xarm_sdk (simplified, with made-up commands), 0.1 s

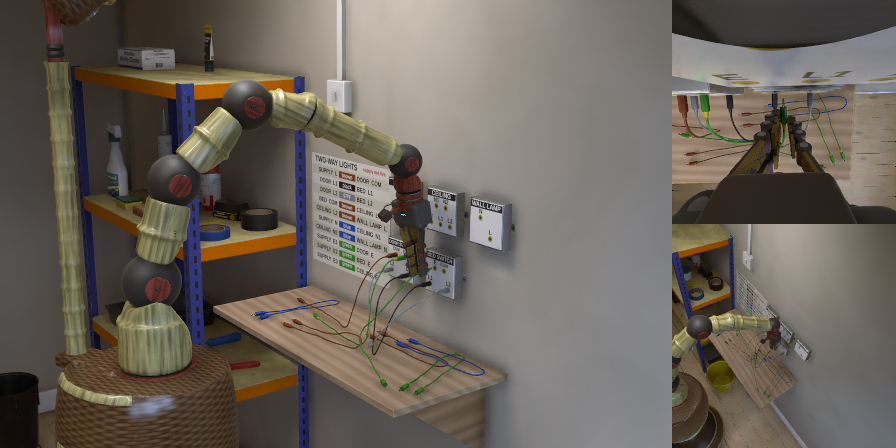R 604 -345 216, 17 -7 -98, -34 -94 0, 10. Base. Camera -1266 -1382 854, 80 55 -24, 57 -82 0
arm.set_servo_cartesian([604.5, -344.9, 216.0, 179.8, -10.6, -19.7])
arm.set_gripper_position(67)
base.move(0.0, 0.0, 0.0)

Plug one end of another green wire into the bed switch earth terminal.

arm.set_servo_cartesian([604.6, -344.9, 214.4, 179.8, -11.0, -20.0])
arm.set_gripper_position(35)
